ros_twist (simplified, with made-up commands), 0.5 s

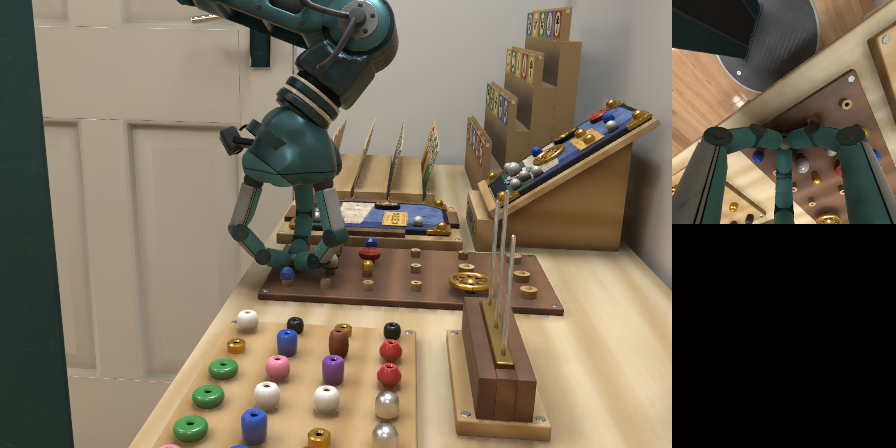R 157 -134 7, 0 0 -100, 99 -11 0, 8, tips 0 -11 137, 11 6 137, -11 6 137. Base. Camera -110 -777 248, 42 86 -27, 90 -44 2

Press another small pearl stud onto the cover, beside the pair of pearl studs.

twist: {linear: {x: 0.000, y: 0.000, z: 0.000}, angular: {x: 0.00, y: 0.00, z: 0.00}}
gripper: {position: 0.000}
thumb: {thumb_x: 0.000, thumb_y: -0.002, thumb_z: -0.005}
index: {index_x: -0.002, index_y: 0.001, index_z: -0.006}
middle: {middle_x: 0.002, middle_y: -0.001, middle_z: -0.006}
cmd_vel: {linear: {x: 0.000, y: 0.000}, angular: {z: 0.000}}
